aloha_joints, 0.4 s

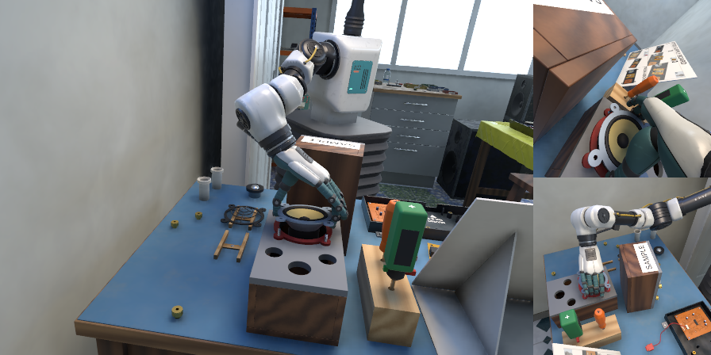R joints 43 47 73 71 -94 -58, 535 -489 136, 9 -5 -100, 63 77 2, 96, tips 9 -9 121, 21 120 115, 4 98 126, -12 100 122, -29 118 91. Torso joints 308. Base. Camera 1054 -869 456, -82 45 -36, 46 89 7
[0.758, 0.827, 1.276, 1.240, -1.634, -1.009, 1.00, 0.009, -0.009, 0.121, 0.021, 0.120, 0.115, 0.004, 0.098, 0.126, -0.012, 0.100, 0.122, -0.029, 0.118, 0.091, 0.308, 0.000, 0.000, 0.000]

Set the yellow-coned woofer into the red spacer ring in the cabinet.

[0.690, 0.854, 1.361, 1.241, -1.570, -1.002, 0.92, 0.007, 0.002, 0.122, 0.021, 0.120, 0.115, 0.004, 0.091, 0.126, -0.011, 0.091, 0.123, -0.028, 0.119, 0.091, 0.308, 0.000, 0.000, 0.000]
